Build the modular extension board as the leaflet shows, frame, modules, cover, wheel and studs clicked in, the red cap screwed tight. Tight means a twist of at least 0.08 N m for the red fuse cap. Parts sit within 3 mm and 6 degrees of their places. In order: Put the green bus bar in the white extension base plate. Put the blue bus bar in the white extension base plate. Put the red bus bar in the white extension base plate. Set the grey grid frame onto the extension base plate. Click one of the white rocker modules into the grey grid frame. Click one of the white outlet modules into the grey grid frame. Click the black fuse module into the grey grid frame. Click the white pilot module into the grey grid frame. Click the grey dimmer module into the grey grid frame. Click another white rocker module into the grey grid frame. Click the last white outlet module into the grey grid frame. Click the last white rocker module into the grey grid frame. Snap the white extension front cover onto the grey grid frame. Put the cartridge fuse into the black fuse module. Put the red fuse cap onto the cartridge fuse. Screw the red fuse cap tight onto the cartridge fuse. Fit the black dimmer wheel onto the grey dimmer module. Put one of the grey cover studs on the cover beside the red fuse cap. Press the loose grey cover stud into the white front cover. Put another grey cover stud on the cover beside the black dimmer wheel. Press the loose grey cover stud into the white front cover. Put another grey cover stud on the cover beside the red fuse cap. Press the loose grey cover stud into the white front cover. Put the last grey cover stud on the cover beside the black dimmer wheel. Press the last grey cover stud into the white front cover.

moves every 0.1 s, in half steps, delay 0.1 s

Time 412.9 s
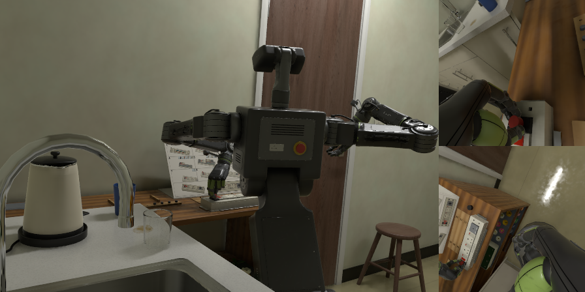C508 R621552703407534488527588539096t515488623i521606624m504606625r487607622l472604602e684536629 L502619707502600499540500592012t518467624i524441625m509440625r490457556l478458551e456553690

L500500498500510500500
L500502498502514500500
L498502498502514500500
L500502498500512500500t497465483i498515494m496519490
hold
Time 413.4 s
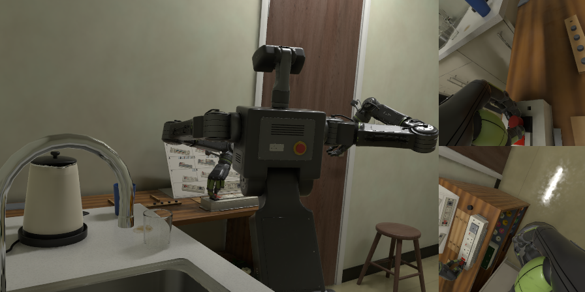C508 R621552703407534488527588539096t515488623i521606624m504606625r487607622l472604602e684536629 L502620707502600499548500588012t518467624i524441625m509440625r490457556l478458551e457552691

hold
L501500494t498467484i497512495m504514493
L501500494
hold
L497502496t498468485i496513495m501518491
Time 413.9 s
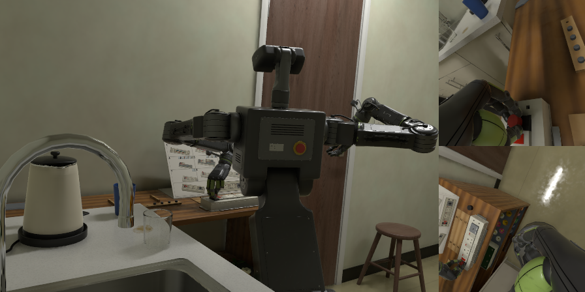C508 R621552703407534488527588539096t515488623i521606624m504606625r487607622l472604602e684537629 L502620708502600499549500587009t515465623i526441625m505440625r490457556l478458551e458552691

hold
hold
hold
hold
L500498498500500500500
Li496514494m501519490
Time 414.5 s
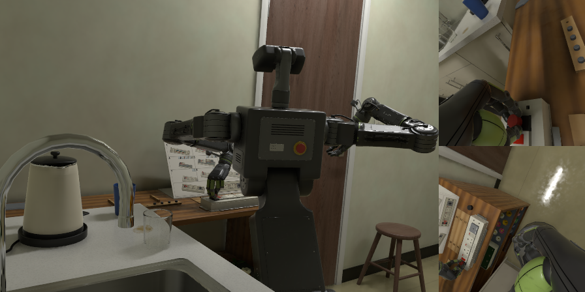C508 R621552703407534488527588539096t515488623i521606624m504606625r487607622l472604602e684536629 L502620708502600499549500587009t514465623i526442625m504440625r490457556l478458551e458552691

hold
hold
hold
hold
L499498496t501470485i496514494m505518490
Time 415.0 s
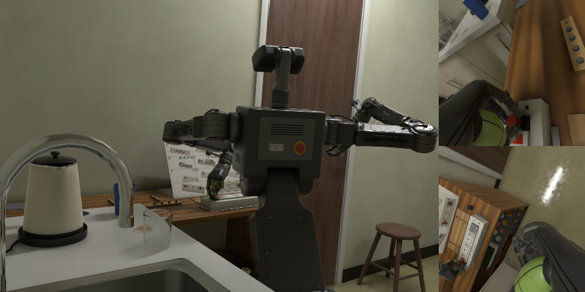C508 R621552703407534488527588539096t515488623i521606624m504606625r487607622l472604602e684537629 L502620708502600499549500587007t513464623i525443624m500442624r490457556l478458551e458552691

hold
hold
Li494516493m498519490
hold
hold
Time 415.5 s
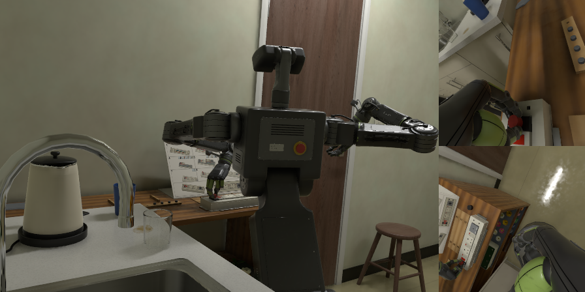C508 R621552703407534488527588540096t515488623i521606624m504606625r487607622l472604602e684537629 L502619708502600499549500587011t514466623i525442625m509438626r490457556l478458551e458552691

hold
Lt501471488i497513495m497519491
L502500498t500486496i499506498m498509497
L501502496502502500500t500501500i500499500m500499500e503492504
Lt500503500i500497500m501497500e503490504
L503504495t500505500i500495500m501496500
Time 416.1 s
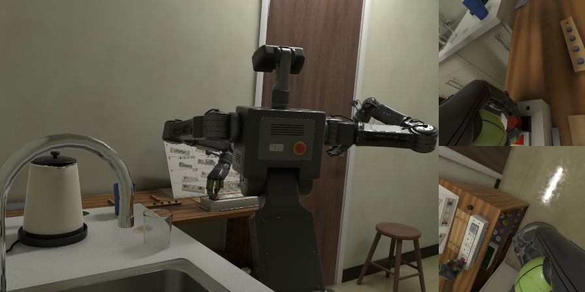C508 R621552703407534488527588539096t515488623i521606624m504606625r487607622l472604602e684536629 L502619708502600499550500587013t513467624i524441625m508437626r490457556l478458551e458551691

L501504496t500514500i500487500m500488499r500501502l500501501
Lt500517501i500485500m500487499r500500504l501503503
Lt500519501i499488500m499487499r500501504l501502506
Lt500518502i499496500m498497500r500502506l500501503
Lt500518502m498502501r500501504l500500502
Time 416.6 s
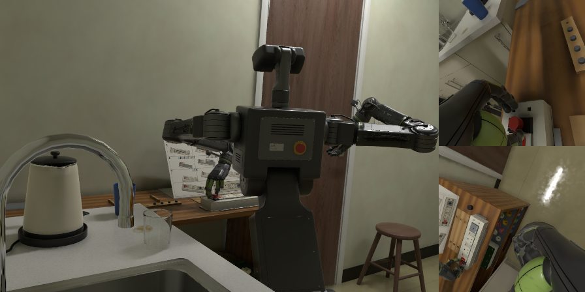C508 R621552702407534488527588540096t515488623i521606624m504606625r487607622l472604602e684536629 L502619707502600499550500587036t515474623i524425625m508422625r490458560l479460555e458551691

Lt500514501r500500503l500500502
L500484502500498500500t500511501m500503500r500500502
L503458504500494500500t500508501r500500502
L515452515500472500500t500496501l500500502
L528466531500446500500t500491500r500501501
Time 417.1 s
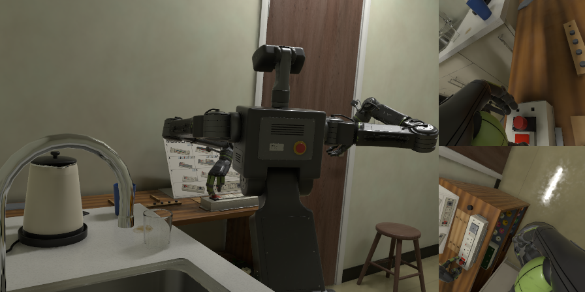C508 R621552703407534488527588539096t515488623i521606624m504606625r487607622l472604602e684536629 L503614708502600500546499589050t515491625i523426625m507426625r490459565l478460557e457549691

L538484540500430500500t500490500r500501501e521502512
L541494543500426500500e521502512
L541498545500426500500l501501501
L539498544502426498500
L540498541502426498500
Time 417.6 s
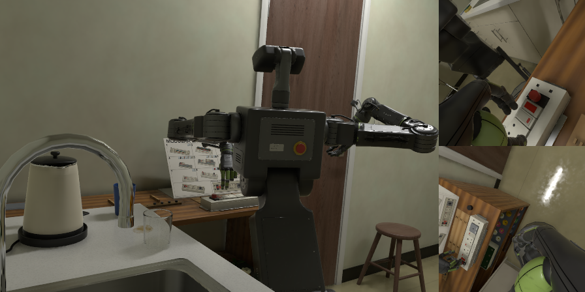C508 R621552703407534488527588539096t515488623i521606624m504606625r487607622l472604602e684537629 L513611720501600500483500599040t515481625i523426625m507426625r490460566l479461559e462549694

L541498543502426500500
L541498543502426500500e502502502
L541498543502426500500
L539498544502426498500
L539498544502426498500
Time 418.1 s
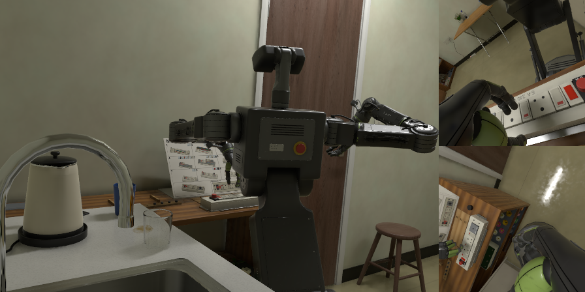C508 R621552703407534488527588539096t515488623i521606624m504606625r487607622l472604602e684537629 L525611733500600501424499565039t515481625i523426625m507426625r490460566l479461560e463551694

L539498544502426500500e493498497
L543498543502426500500e496492499
L543498543502426500500e498490500
L543498543502426498500e500488502
L541498543502426498500e508478509
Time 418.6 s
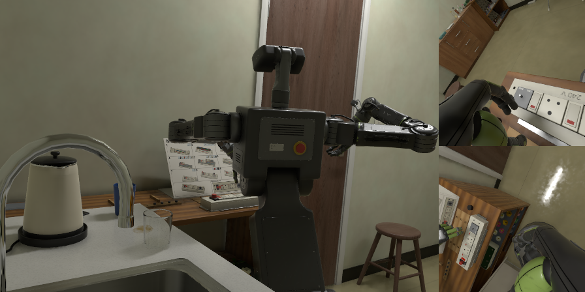C508 R621552703407534488527588539096t515488623i521606624m504606625r487607622l472604602e684536629 L536611745499600500400499501039t515480625i523426625m507426625r490460566l479461560e463551694

L541496543502426500500
L543496543504426499500
L542496541504428499500
L542496541502430500500e546488520
L543498543502428500500e557508520
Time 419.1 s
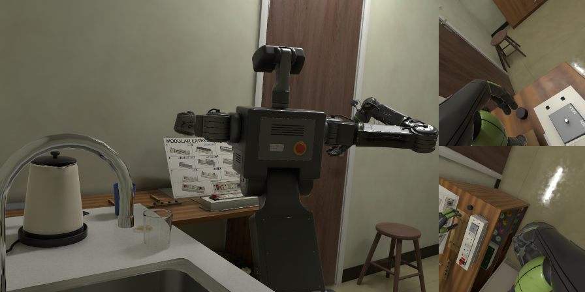C508 R621552703407534488527588539096t515488623i521606624m504606625r487607622l472604602e684537629 L547611758500600500421500438039t515480625i523426625m507426625r490460566l479461560e469543698

L538520538502436498500
L527550527504450499500
L515562515502470502500
L505556505502488502500
L498536498
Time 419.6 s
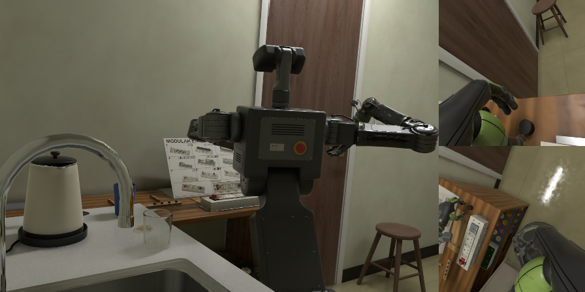C508 R621552703407534488527588539096t515488623i521606624m504606625r487607622l472604602e684536629 L555621766500600500455500410039t515480625i523426625m507426625r490460566l479461560e482549702

L497514496
hold
hold
hold
hold
L498514498
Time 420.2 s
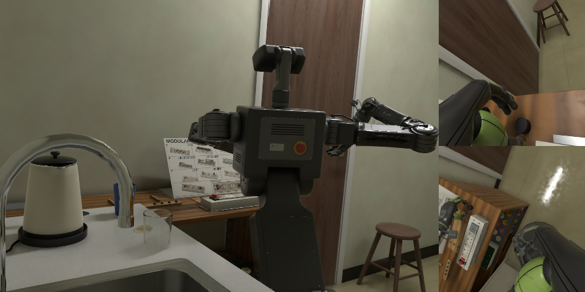C508 R621552703407534488527588539096t515488623i521606624m504606625r487607622l472604602e684536629 L554624766500600501455501410039t515480625i523426625m507426625r490460566l479461560e484553702

L496528499
L496530499
L498524498
L499514496
L499504496500500500500
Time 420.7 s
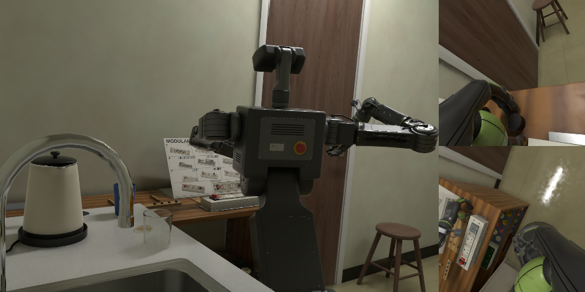C508 R621552703407534488527588539096t515488623i521606624m504606625r487607622l472604602e684536629 L554631766500600501455500411039t515480625i523426625m507426625r490460566l479461560e485557701

L498498498
hold
Lt500493499i500505500m500506500
Lt500487499i500511500m500512500
Lt500488500m500512500
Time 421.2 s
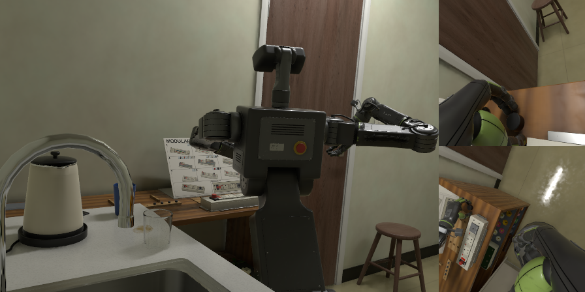C508 R621552703407534488527588539096t515488623i521606624m504606625r487607622l472604602e684536629 L554631766500600500455500411034t515478624i523428625m507429625r490460566l479461560e485557701

Lt500490500i500511500m500510500
Lt500497499i500500499m499503499
Lt501484494i499504498m499507496r500500498l500499498
Lt503473489i498508496m499512493r500500497l501500497
Lt503471488i498511496m499514493
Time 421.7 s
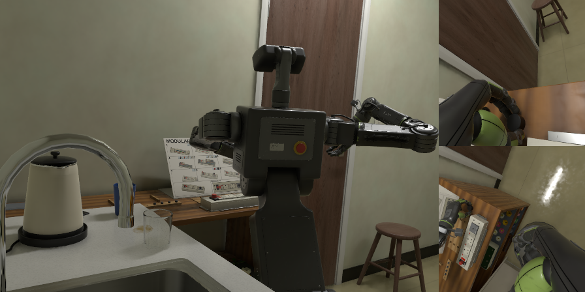C508 R621552703407534488527588539096t515488623i521606624m504606625r487607622l472604602e684536629 L554631766500600500455500411021t515471624i523435625m506435626r490460565l479461559e485557701

L500492498t502475491i499512497m499516494r500500497l501500497
L500472498t501482494i499510498m500513495r500500497e497478505
L498444498l500500498
L497418496r500500497l500500498
L497406486500498500500t500481494l500500498
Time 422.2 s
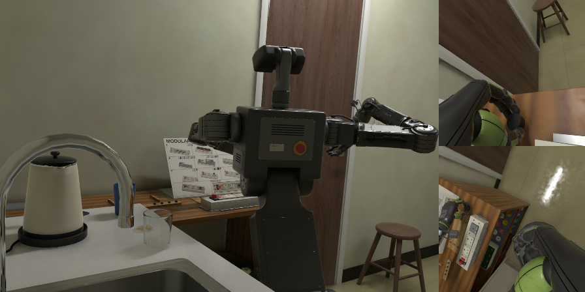C508 R621552703407534488527588539096t515488623i521606624m504606625r487607622l472604602e684537629 L554623766500600501455501410020t516470624i524435625m506435626r490460561l479461555e484553702

L492426447500492500500t501479493m499513495r500499497l500499498e463454497
L483456408500484500500l500499498e449466489
L478482384498482500500t501476491i498511496m499514494e446486484
L478502384498482500500t502473490i498512496m500516493r499499499l500499499e461506485
L486522415498486500500t502472489i498513496l500499499e478518490
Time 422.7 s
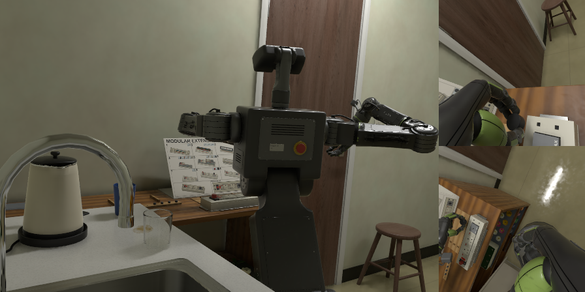C508 R621552703407534488527588539096t515488623i521606624m504606625r487607622l472604602e684537629 L551610746500600501465501406019t515470624i523436625m506435626r490459558l479460552e472544700

L494536454498492500500r500499499e493522495
L499528482t501475491i499511497m499515494r500499499l500499499
Lt501481493i499508497m499512495
L498502498r500499499
Lr500499499
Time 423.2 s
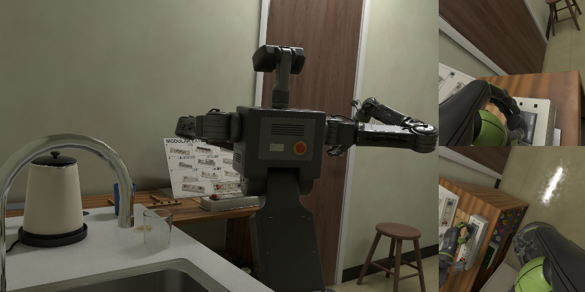C508 R621552703407534488527588539096t515488623i521606624m504606625r487607622l472604602e684536629 L550616738500600500470500404020t515470624i524436625m506435626r490458556l478458551e470547698

hold
hold
L500498500502500498500
L500502500504500497500
L500508498
